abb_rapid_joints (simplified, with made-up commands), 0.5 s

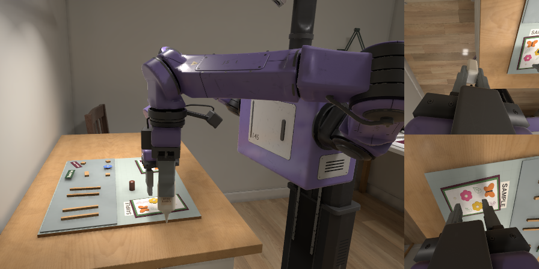R joints 121 28 57 113 -48 -78 10, 427 -76 902, 0 -1 -100, 100 -10 0, 46. L joints 125 42 66 101 -32 -104 64, 490 171 1023, 0 0 -100, -36 -93 0, 23. Torso joints 702. Base. Camera 664 687 1268, -41 -88 -25, -91 42 4
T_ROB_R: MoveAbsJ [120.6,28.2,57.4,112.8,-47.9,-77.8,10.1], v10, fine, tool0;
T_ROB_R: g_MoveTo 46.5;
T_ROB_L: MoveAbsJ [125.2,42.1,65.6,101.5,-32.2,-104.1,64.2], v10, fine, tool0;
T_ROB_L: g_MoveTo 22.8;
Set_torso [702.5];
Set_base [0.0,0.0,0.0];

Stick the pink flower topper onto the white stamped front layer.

T_ROB_R: MoveAbsJ [118.0,25.8,57.2,112.7,-51.6,-74.7,10.2], v60, fine, tool0;
T_ROB_L: g_MoveTo 0.0;
